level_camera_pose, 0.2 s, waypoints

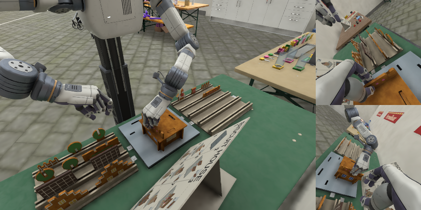R -200 344 395, 21 98 8, 91 -22 35, 31, tips 15 24 124, 23 70 126, 6 70 125, -10 40 67, -22 39 60. L -45 502 494, -5 100 -2, 79 5 61, 2, tips 16 -37 124, 24 -54 126, 7 -54 125, -10 -43 56, -22 -42 51. Base. Camera 618, -2 63 78, 100 4 0
R450586349521598508591478535031t500500500i500500500m500500500r500500500l500500500 L489625373495600498579505561002t500500500i500500500m500500500r500500500l500500500 B500500500

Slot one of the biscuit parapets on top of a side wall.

Rt500499500 L489626373495600498579505561000t502492497i499505498m500504498
